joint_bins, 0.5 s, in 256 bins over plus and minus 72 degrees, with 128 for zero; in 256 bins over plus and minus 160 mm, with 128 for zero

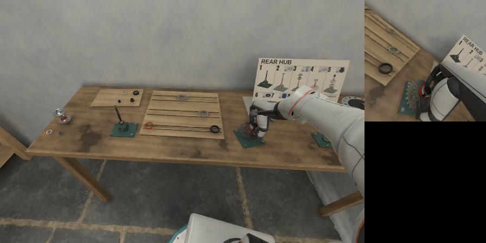R joints 10 -9 126 18 34 -49, 554 -15 68, 1 1 -100, 98 18 2, 27, tips 23 33 155, 23 100 157, 9 61 103, -14 56 90, -30 55 81. Torso joints 357. Base. Camera 18 176 604, 67 17 -72, 25 -97 0

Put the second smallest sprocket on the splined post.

128 124 122 118 139 133 51 128 128 128 128 128 128 128 128 128 128 128 131 128 128 132 128 128 128 128
